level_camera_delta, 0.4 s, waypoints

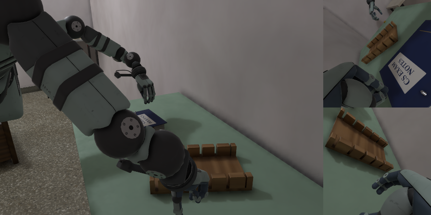R 39 387 426, -1 100 0, 60 0 80, 46, tips 12 10 104, 20 69 105, 5 68 105, -8 34 56. L -79 391 1049, 11 98 -17, -52 20 83, 0, tips 12 -36 102, 19 -42 105, 4 -41 105, -10 -42 102. Base. Camera 488, -1 37 93, 100 4 0

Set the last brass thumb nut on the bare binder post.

R535503415500506500500t500500500i500500500m500500500r500500500 L500500499t500500500i499501500m500500500r500499500
